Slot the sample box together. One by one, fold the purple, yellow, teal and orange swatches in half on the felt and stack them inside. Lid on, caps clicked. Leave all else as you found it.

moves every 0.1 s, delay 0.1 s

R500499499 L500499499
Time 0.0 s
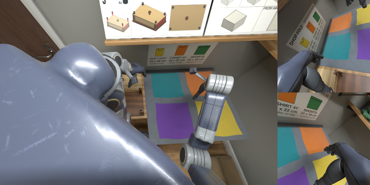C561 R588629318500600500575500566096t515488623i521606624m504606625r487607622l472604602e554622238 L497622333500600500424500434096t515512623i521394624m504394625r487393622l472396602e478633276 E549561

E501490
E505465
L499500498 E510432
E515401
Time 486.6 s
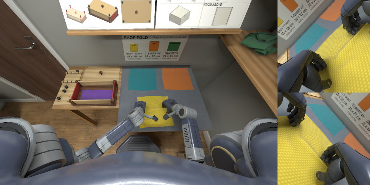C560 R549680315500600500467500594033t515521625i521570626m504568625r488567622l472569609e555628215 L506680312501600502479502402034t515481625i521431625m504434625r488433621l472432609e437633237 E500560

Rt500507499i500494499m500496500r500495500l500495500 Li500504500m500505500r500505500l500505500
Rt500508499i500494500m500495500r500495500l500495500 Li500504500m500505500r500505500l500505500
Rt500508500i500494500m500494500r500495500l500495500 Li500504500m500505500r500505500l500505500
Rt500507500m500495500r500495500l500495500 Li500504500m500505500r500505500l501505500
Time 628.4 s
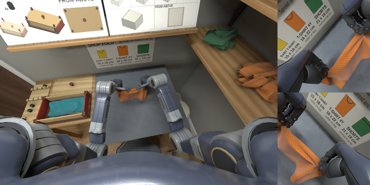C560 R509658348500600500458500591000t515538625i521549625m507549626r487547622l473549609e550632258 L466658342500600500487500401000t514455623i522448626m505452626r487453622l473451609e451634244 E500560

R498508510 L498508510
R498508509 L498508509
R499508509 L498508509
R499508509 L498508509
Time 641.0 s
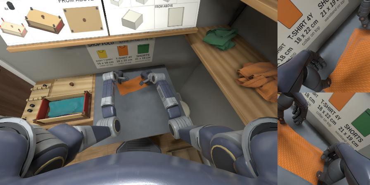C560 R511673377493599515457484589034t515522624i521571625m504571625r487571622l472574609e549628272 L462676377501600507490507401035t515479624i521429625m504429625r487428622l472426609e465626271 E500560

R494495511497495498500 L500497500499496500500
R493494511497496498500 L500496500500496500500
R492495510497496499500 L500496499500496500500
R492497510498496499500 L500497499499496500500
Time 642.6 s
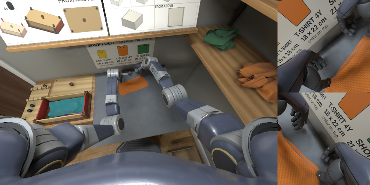C560 R499672393500600500439500579034t515522624i521571625m504571625r487571622l472574609e540605301 L462672378500600503510503401034t515478624i521429625m504429625r487428622l472426609e469624272 E500560

hold
R500500498 L500500499
R500502498 L500502498
R500504497 L500504497
R499504497 L500504497
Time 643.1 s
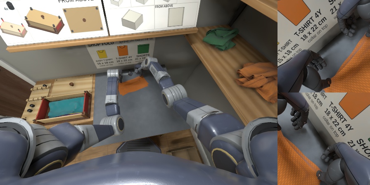C560 R499673393500600500439500579034t515522624i521571625m504571625r487571622l472574609e540605301 L462673378500600503510503401034t515478624i521429625m504429625r487428622l472426609e469624272 E500560

R499505497 L500505497
R500505498 L499505497
R500505498 L499505498
R500505498 L499505498
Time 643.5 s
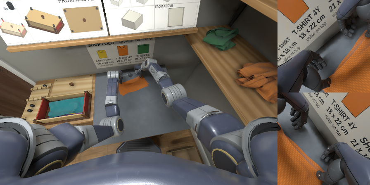C560 R499676392500600500439500579034t515522624i521571625m504571625r487571622l472574609e539604301 L462676377500600503510503401034t515478624i521429625m504429625r487428622l472426609e468625271 E500560

R500505498 L500506498
R500505498 L500506498
R500505498 L500505498
R500504497 L500505499
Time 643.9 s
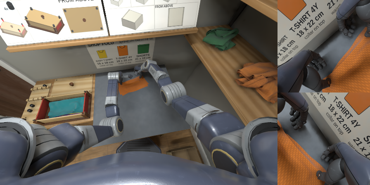C560 R499678393500600500439500579034t515522624i521571625m504571625r487571622l472574609e538602303 L462678377500600503510503401034t515478624i521429625m504429625r487428622l472426609e468625271 E500560

R500503497 L500504499
R501502497 L500502499
hold
hold
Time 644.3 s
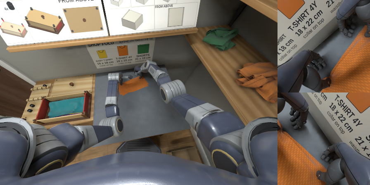C560 R499680393500600500439500579034t515522624i521571625m504571625r487571622l472574609e537600304 L462680377500600503510503401034t515478624i521429625m504429625r487428622l472426609e468625271 E500560

hold
R501501496t500501500i500498500m500498500r500499500l500498500 L500501497t500498500i500501500m500502500r500502500l500502500
R502501495t500505500m500499500r500494500l500494500 L500501496t500496499m500501500r500505500l500505500
R503501494t501516497i500492499m500496499 L501501495t501485497i500507499m500504499r500505500
R503501494t500504500i500496500m500496500r500496500 L501501494t500496500i500504500m500504500
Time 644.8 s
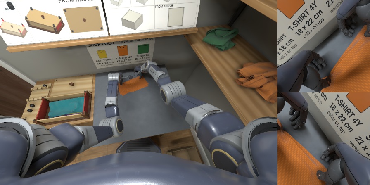C560 R499680392500600500439500579031t515524624i521570625m504570625r487570622l472572609e538602303 L462680376500600503510503401031t515476624i521429625m504430625r487430622l472428609e467626271 E500560

R503501494t501507498i500495499m500497499r500496500l501496500 L501501495i500503500
R503500494t500498501i500499500m500498500r500499500l501498500 L501500495t500498500i500502500m500502500r500504500l500504500
R503500494t501502500i500498500r500496500l500496500 L501500494t501486496i500509498m501505499r500505500l500505500
R503499494t502513496i500492498m500496499 L501500494t500500501i500503500m500504500r500503500l501504500
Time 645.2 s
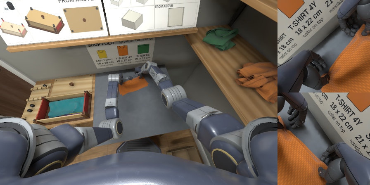C560 R500680390500600500439500579017t515533623i521564625m504566625r487564622l473566609e539606300 L462680374500600503510503401020t515468623i521434625m504434625r487434622l472432609e467627269 E500560

R503500493t503526489i499484495m500492497l500497500 L501500495i500502501r500501500
R503500494t504528487i499483494m500491497r500498500l500497500 L501499495t500503501i500499501r500503500l500503500
R503499495t502519491m500493498r500497500 L501500494t499503502i500501501m500502501r500502500l500502500
R502499495t502518491i499486495m500495499l500497500 L501501495t500498500i500502500m500502500r500505500l500504500
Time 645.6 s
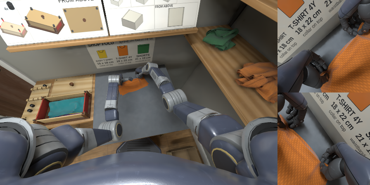C560 R501680388500600500439500579000t516546619i521558623m504560623r487561622l472563609e541609297 L462680372500600503510503401012t516465623i521438625m504438625r487438622l473436609e467627267 E500560

R502499495t503518491i499485495m501494499r500497500l500497500 L501500495t501486495i500509497m501505498l500503500
R503499495t503519490i500483494r500497500l500497500 L501500494t503473488i499517494m501510496r500505500l500505500
R503499495t503519490m500494498r500497500l500497500 L501500495t504472486i499518493m501510496
R503500495t503520490i500482493m500493498r500497500l500497500 L501500495t503477488i499515494
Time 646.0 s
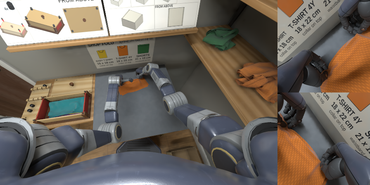C560 R502680387500600500439499579000t516547619i520559625m505558623r487558622l472559609e542612295 L463680370500600503510503401000t516456621i521442624m504443624r487443622l472441609e466628265 E500560

R503500495t502520489r500497500 L501500495t504477487i499517493m500506497r500502500l500502500
R502500495t502520489i497481492l501498500 L501500495t504476487i499518493m500507497r500502500
Rt502521489m500493497r500498499l501498500 Ll500502500
R501500498 Lt504476487i500519493r500502500
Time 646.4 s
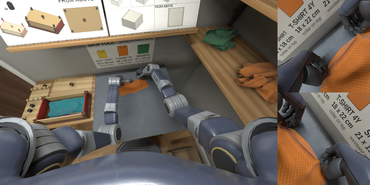C560 R503680386500600500439499579000t517548619i522558625m504557624r487554622l472556609e543614293 L463680369500600503510503401000t515455621i520441625m504445623r487446622l472444609e465629263 E500560

Ri499480492m500493497r500499500l500499500 Lm500508497
Ri500479492m501492497r500499500l500499500 Lt504475486l500501500
Rt504521488 Li499519492r500501500l500501500
Rr500499500l500499500 Li499520492
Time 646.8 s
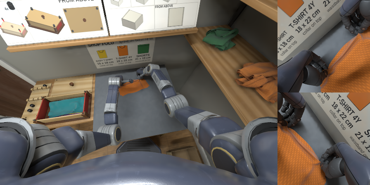C560 R503680385500600500439499579000t516548620i524557625m504556624r487553622l473554609e543614293 L463680369500600503510503401000t516455621i521442625m504446624r487448622l472445609e465629263 E500560

Rt503522488m501491496r500498500l500499500 Lm501507497l500501500
Rl500499500 Lt504474486r500501500
Rl500499500 Ll500501500
Rt503522488l500499500 Lm500508497
Lt503475486r500501500l500501500
R500499498t503522487m500490495 L501500498
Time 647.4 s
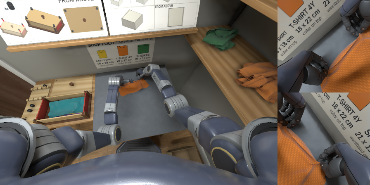C560 R503680385500600500439500579000t516549620i528554625m505557625r487551621l472553609e543614293 L463680369500600503510503401000t517453621i524444625m504446624r487449622l472447609e465629263 E500560

R501496496i492483493r500499500l500499500 L501497496t503474486i495519492r500501500l500501500
R503492493t503522487 L502493494499500500500
R504487490 L503489492i497520491m501507496r500501500l500501500
R505485489t505522487i496481491m501489495 L503487491499500500500i502522491
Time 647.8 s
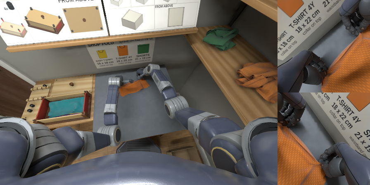C560 R503679384500600500439500579000t515550620i524555626m504557625r487550622l472552609e544616291 L464679367500600502510502401000t513453621i518442626m503448624r487450622l472448609e465629262 E500560

R505484489 L503486491m501508496
R505485489 L503486491499500500500
R504485489i500479491 L503486491t504474485
R504485489 L503486491499501500500r500501500l500501500
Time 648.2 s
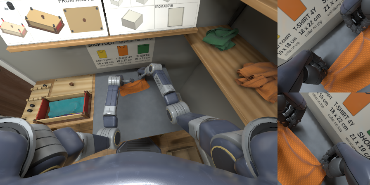C560 R505672379500600501439499579000t511550620i518556626m503557626r487550621l472552609e547620286 L465673364500600501510501401000t515453621i522443626m503447625r487450622l472448609e464630259 E500560

R505484489499501500500t507522487i500479490 L503486491
R505484489499502500500r500499500l500499500 L503485492500501500500
R504485489500502500500t506522487 L503485492500501500500
R504485489 L503486491500502500500
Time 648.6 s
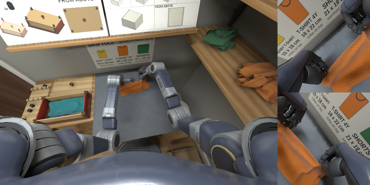C560 R507666375499600500440500580000t513550620i523553625m504558626r487550622l472552609e548623282 L467667360500600500509501400000t515453621i522443626m503447625r487451622l472449609e464631257 E500560

R504485489500501500500i497481491 L503486491
R504485489500502500500 L503486492500502500500
R504486488 L503486492
R504486487499502499500 L502486491499501500500
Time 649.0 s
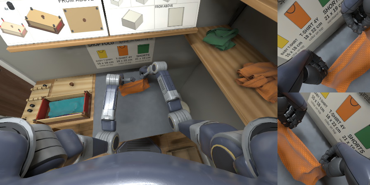C560 R509659370499600501442499582000t512551619i520554626m503558626r487549621l472551609e549625278 L468661357500600501506501400000t515453621i522443626m503447625r487451622l472449609e463631256 E500560

R504486487499502499500 L502487490500502500500
R504487487500502500500t508522488 L503487490500502500500
R504488486500503500500 L503487490500502500500e503500498
R504488485500503500500 L503487490500503500500
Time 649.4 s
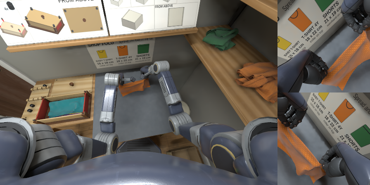C560 R511654365500600500445500583000t511551619i519554626m503558626r487549621l472551609e550627275 L469655353500600500504500400000t515453621i522443626m503447625r487451622l472449609e462632254 E500560

R504488485500502500500 L503488489500503500500
R505488486500502500500 L502488488500502500500
R504488486500502500500 L503488488500502500500
R504488486500503500500 L503488489499503500500
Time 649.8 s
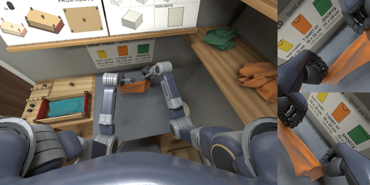C560 R512648359500600500448499585000t511551620i519555626m503558626r487549621l472551609e550629271 L470650349500600501500501400000t515453621i522443626m503447625r487451622l472449609e462632253 E500560

R504488485 L503488489499503500500
R504488485499502500500 L503487489500502500500
R505489485499503500500 L503488488500502500500
R505490485 L503489488500503500500
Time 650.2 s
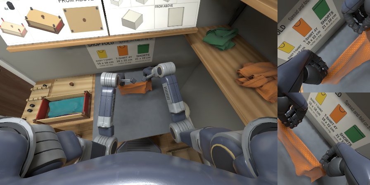C560 R514643353499600500451500587000t511551620i519555626m503558626r487549621l472551609e550630267 L472645344500600500496500400000t515452621i522443626m503447625r487451622l472449609e461632252 E500560

R504490484500502499500 L503490487500503500500
R504491484500503499500m502487494 L503491487500502500500
R504492483500503500500 L504491487500502500500
R504493483500502500500 L504491486500503500500
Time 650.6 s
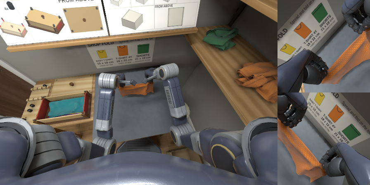C560 R516639347500600500455500589000t511551620i519555626m503558626r487549621l472551609e551631264 L473640339500600500492500400000t515452621i522443626m503447625r487451622l472449609e459633250 E500560

R504493483500502500500 L504492485500503500500
R504493482500502500500 L503492486500503500500
R504493482500502500500 L503493486
R505494483499503500500 L504493485499502500500
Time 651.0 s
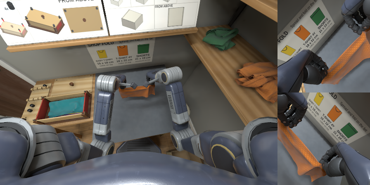C560 R518636339500600501458499591000t511551620i519555626m504559627r487549621l472551609e551632259 L475637334500600501488501401000t515452621i522443626m503447625r487451622l472449609e457633248 E500560

R505494483499503500500 L504493485499503500500
R504494482500502500500 L504493485500503500500
R504493482500502499500 L504494485500503500500
R504494482500502499500 L504494485500503500500
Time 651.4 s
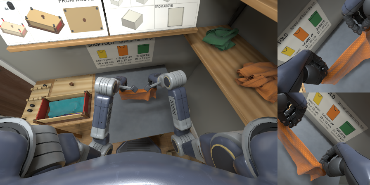C560 R520634332499600500461500592000t511551620i519555626m504559627r487549621l472551609e552633254 L477634327500600500484500401000t515452621i522443626m503447625r487451622l472449609e455633246 E500560

R504495482500502500500 L503495484500502500500
R505496482500503500500 L504495484500502500500
R505496482 L504495484500503500500
R504496482499502500500 L503496484
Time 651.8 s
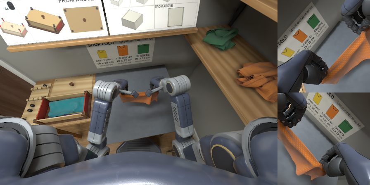C560 R522631325500600501465499594000t511551620i519555626m504559627r487549621l472551609e552634249 L479632321500600500481500402000t515452621i522443626m503447625r487451622l472449609e452634244 E500560

R504497482499502500500 L503497484500502500500
R504498481500502500500 L504498484500502500500
R504499481 L503499484499502500500
R504498481500502500500 L503498484
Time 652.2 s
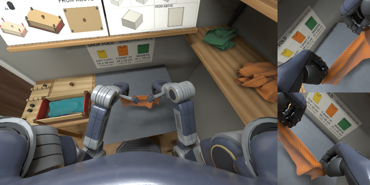C560 R523630317500600500467500595000t511551620i519555626m504559627r487549621l472551609e553634243 L480630315500600501478501403000t515452621i522443626m503447625r487451622l472449609e447634241 E500560

R504498481 L504498483500502500500
R503499483500502500500 L503499485500502500500
R502499486 L502499488
R502499491 L502499492500501500500
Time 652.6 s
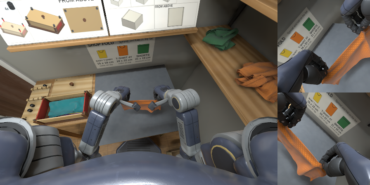C560 R525630309500600500470500595000t511551620i519555626m504559627r487549621l472551609e554633235 L482630308500600500475500403000t515452621i522443626m503447625r487451622l472449609e442634239 E500560

R501499496
L500499498
R500500499
hold
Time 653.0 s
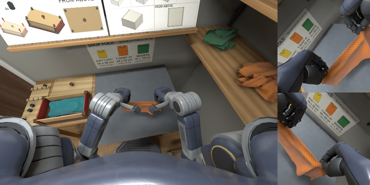C560 R525630307500600500470500595000t511551620i519555626m504559627r487549621l472551609e554633232 L482630306500600500474500403000t515452621i522443626m503447625r487451622l472449609e441634239 E500560

hold
hold
hold
hold
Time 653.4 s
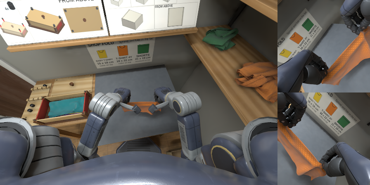C560 R525630307500600500470500595000t511551620i519555626m504559627r487549621l472551609e554633232 L482630306500600500474500403000t515452621i522443626m503447625r487451622l472449609e441634239 E500560

hold
hold
hold
hold
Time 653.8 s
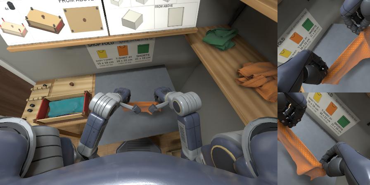C560 R525630307500600500470500595000t511551620i519555626m504559627r487549621l472551609e554633232 L482630306500600500474500403000t515452621i522443626m503447625r487451622l472449609e441634239 E500560

B500505501
B500513502
B500521504
L495500499 B500529505
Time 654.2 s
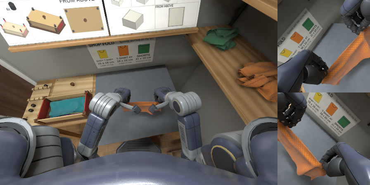C560 R525630307499600500470500595000t511551620i519555626m504559627r487549621l472551609e553633232 L482630306499600500474500403000t515452621i522443626m503447625r487451622l472449609e440634239 E500560

B500537507
B499544508
B499550509
B499555510
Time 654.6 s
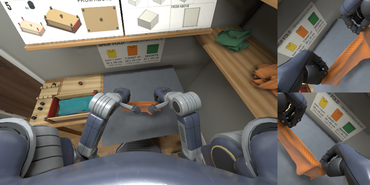C560 R525630307499600500470500595000t511551620i519555626m504559627r487549621l472551609e554633232 L482630306500600500474500403000t515452621i522443626m503447625r487451622l472449609e440633238 E500560

B500560512
B499563512
B499566512
B499568513
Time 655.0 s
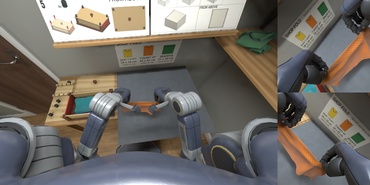C560 R525630307499600500470500595000t511551620i519555626m504559627r487549621l472551609e554633232 L482630306500600500474500403000t515452621i522443626m503447625r487451622l472449609e441634238 E500560

B499569513
L499500499 B499568513
B499566512
B499563512
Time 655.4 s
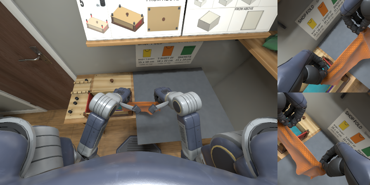C560 R525630307500600500470500595000t511551620i519555626m504559627r487549621l472551609e555633232 L482630306500600500474500403000t515452621i522443626m503447625r487451622l472449609e441634238 E500560

B499560511
B499556511
B500550509
B500544508
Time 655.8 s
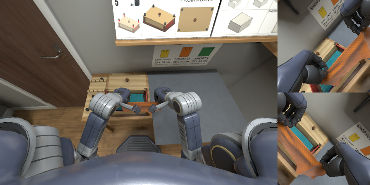C560 R526630307500600500470500595000t511551620i519555626m504559627r487549621l472551609e555633232 L482630306500600500474500403000t515452621i522443626m503447625r487451622l472449609e442633238 E500560

B500537507
B499530506
B500522504
B500513502
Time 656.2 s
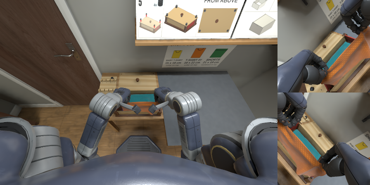C560 R526630307500600500470500595000t511551620i519555626m504559627r487549621l472551609e555633232 L483630306500600500474500403000t515452621i522443626m503447625r487451622l472449609e442634238 E500560

B500505501
hold
hold
hold
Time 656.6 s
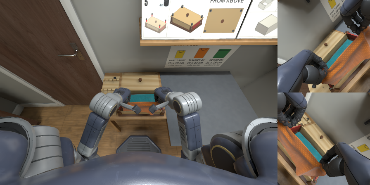C560 R526630307500600500470500595000t511551620i519555626m504559627r487549621l472551609e555633232 L483630306500600500474500403000t515452621i522443626m503447625r487451622l472449609e442634239 E500560

hold
hold
hold
hold
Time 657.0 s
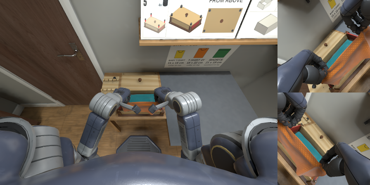C560 R525630307500600500470500595000t511551620i519555626m504559627r487549621l472551609e554633232 L482630306500600500474500403000t515452621i522443626m503447625r487451622l472449609e441634239 E500560

hold
hold
hold
hold
R499502498 L500502498
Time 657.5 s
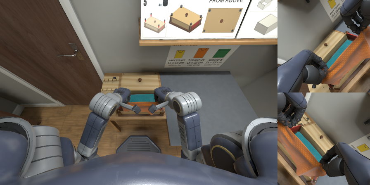C560 R525630307500600500470500595000t511551620i519555626m504559627r487549621l472551609e554633232 L482630306500600500474500403000t515452621i522443626m503447625r487451622l472449609e441634238 E500560

R499504497 L499504497
R499507496 L498507496
R498508495500501500500 L497508496
R498509495 L497509496500501500500
